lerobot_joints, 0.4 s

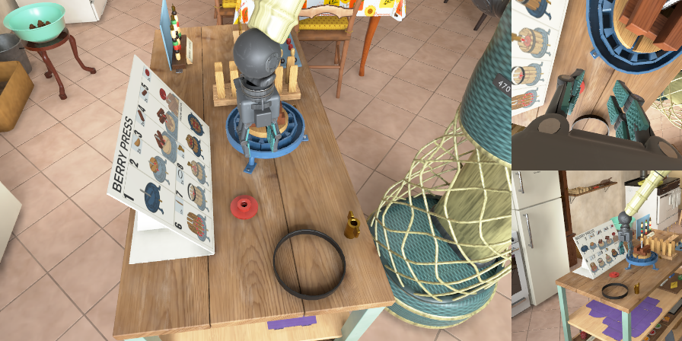R joints 139 3 14 104 -19 -38 119, 731 -117 151, -1 0 -100, -100 8 0, 52. Torso joints 646. Base. Camera 908 415 726, -19 -61 -77, -95 32 -1
{"j1.pos": 139.0, "j2.pos": 2.6, "j3.pos": 14.3, "j4.pos": 104.5, "j5.pos": -18.9, "j6.pos": -37.7, "j7.pos": 119.2, "grip.pos": 46, "t1.pos": 645.7, "forward.pos": 0.0, "left.pos": 0.0, "turn_left.pos": 0.0}

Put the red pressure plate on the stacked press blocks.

{"j1.pos": 129.7, "j2.pos": -1.6, "j3.pos": 16.9, "j4.pos": 94.7, "j5.pos": -20.0, "j6.pos": -37.1, "j7.pos": 117.7, "grip.pos": 49, "t1.pos": 646.0, "forward.pos": 0.1, "left.pos": 0.0, "turn_left.pos": 0.0}
